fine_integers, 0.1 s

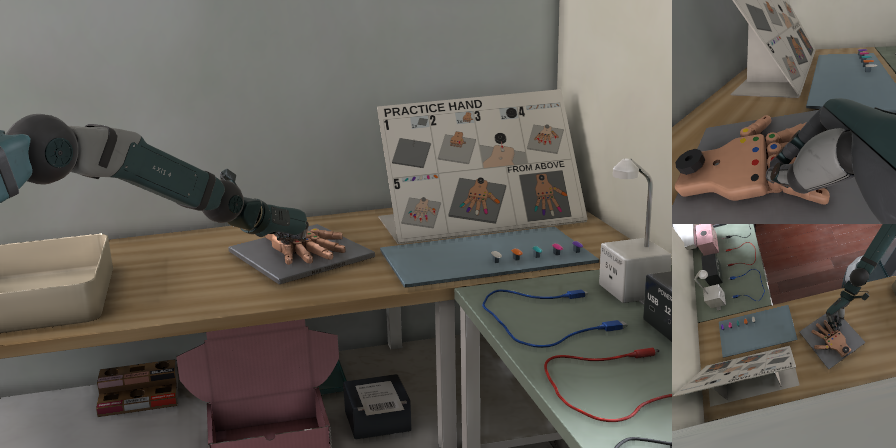R 684 564 51, 4 72 -69, 100 -8 -3, 0, tips 15 41 125, 17 52 126, 6 44 68. Base. Camera 548 -948 591, 15 93 -32, 98 -17 -6
68394,56414,5107,-18320,-16637,-7526,0,1473,4080,12456,1657,5186,12575,611,4368,6796,0,0,0

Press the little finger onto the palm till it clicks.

68389,56379,4691,-18334,-16634,-7544,0,1523,4596,12330,1721,4775,12466,609,4365,6772,-4,0,1
